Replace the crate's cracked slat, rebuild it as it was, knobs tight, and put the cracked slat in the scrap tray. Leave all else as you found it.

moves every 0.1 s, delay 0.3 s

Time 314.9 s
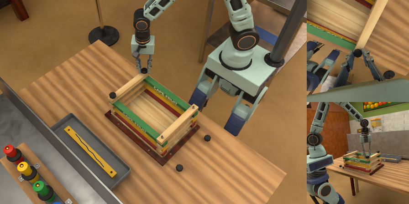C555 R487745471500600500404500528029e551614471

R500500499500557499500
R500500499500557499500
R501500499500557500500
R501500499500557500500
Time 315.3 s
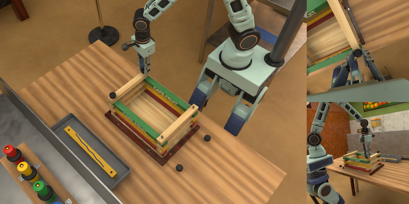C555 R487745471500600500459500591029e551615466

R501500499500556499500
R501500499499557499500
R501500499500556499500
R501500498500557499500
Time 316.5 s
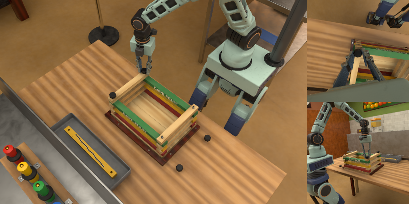C555 R487745472500600499585499448029e551620446

R501501498500515499500
hold
hold
R500500500500500500500
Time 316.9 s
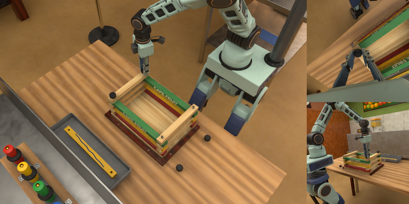C555 R487745472500600500535500406029e550622440

hold
hold
hold
R500500499500499500512
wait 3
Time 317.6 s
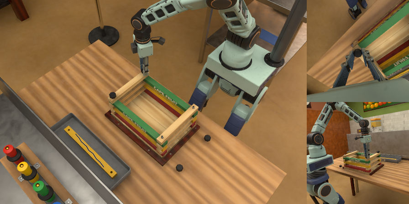C555 R487745472500600500534500406029e550622440

R500500501500495500500
R501500500500474499500
R501500499500454500500
R500500500500444501500
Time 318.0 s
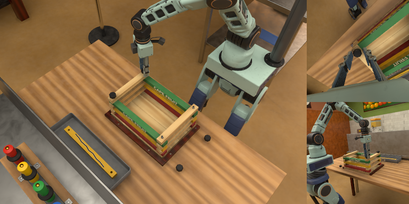C555 R487745471500600500536500407041e550622440

R501500500500443500500
R500500500500443500500
R500500500499444500500
R500500500499444501500
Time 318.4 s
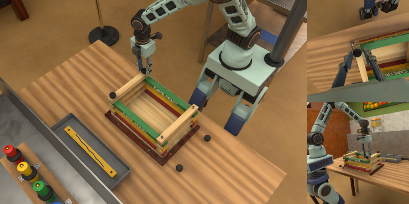C555 R487745471500600500586500450041e551619448

R500499500500444501500
R500499500500444500500
R500500500500444500500
R500500501500443500500
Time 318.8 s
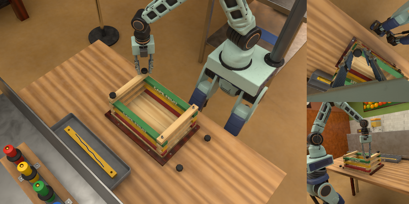C555 R487745471500600499595500531041e551616456

R500500500500443501500
R500500500499443501500
R500500500500444500500
R500500501500444500500
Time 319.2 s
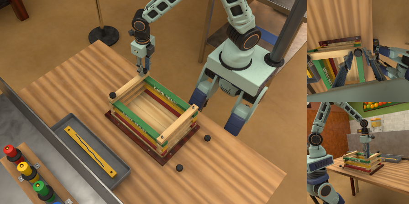C555 R487745471501600500540500592041e551615462

R500500500500444500500
R500500500500443500500
R499500500500444500500
R500500500500443500500
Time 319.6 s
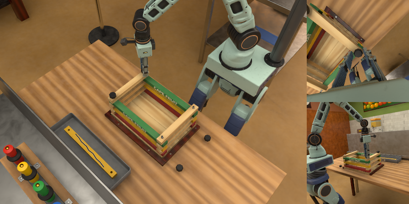C555 R487745471501600500458501591041e551614467

R500500500500443500500
R500499500500444501500
R500500500499444501500
R500500501500443500500
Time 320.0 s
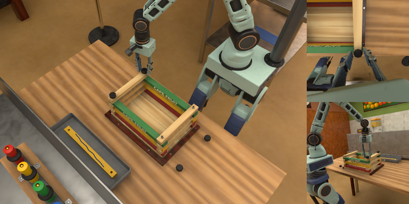C555 R487745471501600500404501528041e551614472

R500500501500443500500
R500500500500444500500
R501500500500450500460
R500500500500470500500
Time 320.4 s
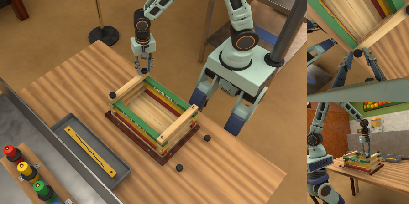C555 R487745471500600500415500447041e551614477

R500500500500490500500
hold
R500500500
hold
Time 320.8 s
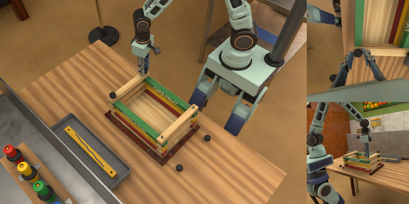C555 R487745471501600500459500409030e551614480

R500500500500500500500
hold
hold
R500500500500523500500
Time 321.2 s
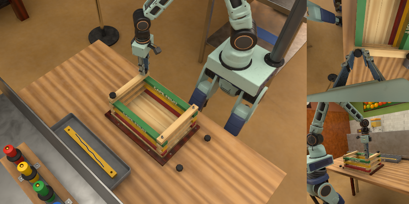C555 R487745471501600500459500409029e551614480

R500500500500546500500
R500500500500556500500
R500500500500556500500
R500500500500555500500
R500500500500556500500
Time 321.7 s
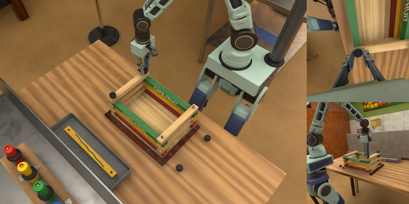C555 R487745471501600500424500435029e551614477

R500500500500556500500
R500500500500556499500
R500500500500556499500
R500500500500556499500
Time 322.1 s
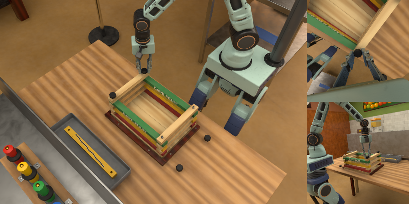C555 R487745471500600500401500512029e551614472

R501500499499556499500
R501500499499556499500
R501500499499555499500
R501500499499556499500
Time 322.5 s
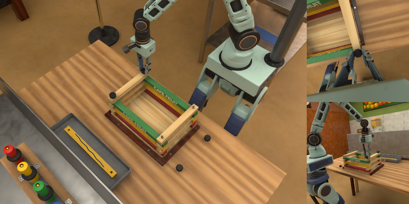C555 R487745471500600500443500582029e551614467

R501501499499555499500
R501501499499556499500
R501501499499556499500
R501501498499556499500
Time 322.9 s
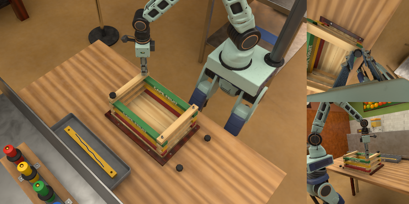C555 R487745471500600500522500598029e551615462

R501501498499555500500
R501501498500554500500
R501501498500546499500e499505484
R501501498499535499500
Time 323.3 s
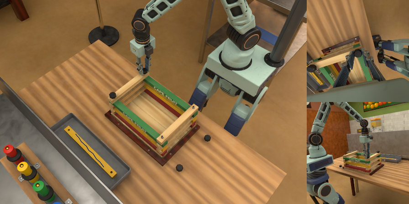C555 R487745472500600500587500550029e551616457

R501501498500530499500
R501501498500530499500
R501501498500530499500
R501501498499530499500
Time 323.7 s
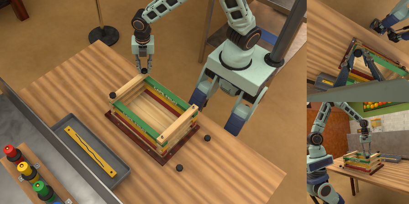C555 R487745472500600500599500490029e551618451

R501501498499530499500
R501501498499528499500
R500501498499518499500
hold
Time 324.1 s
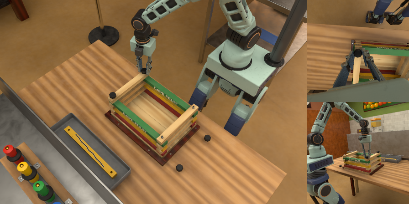C555 R487745472500600500586500449029e551619447

hold
R500500500500500500500
hold
hold
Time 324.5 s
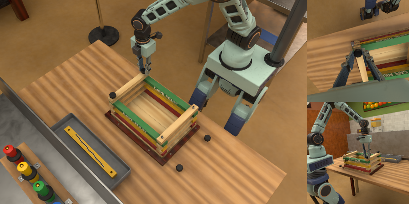C555 R487745472500600500574500433029e551620446

hold
R500500500500500500523
hold
hold
hold
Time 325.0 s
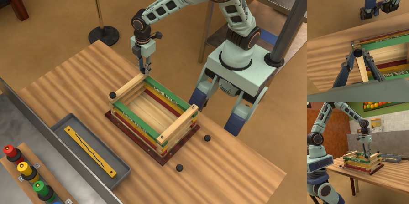C555 R487745472500600500574500433029e551620446

hold
R500491499500501500500
R501480498
R506474494500493499500
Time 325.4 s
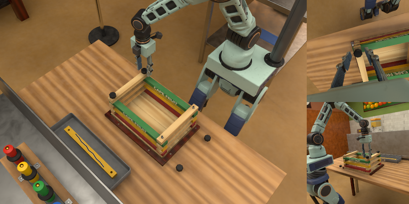C555 R487745472500600500574500433052e551620446

R513472488500483499500
R524472478500468500500
R534474469500455500500
R539477464500447500500
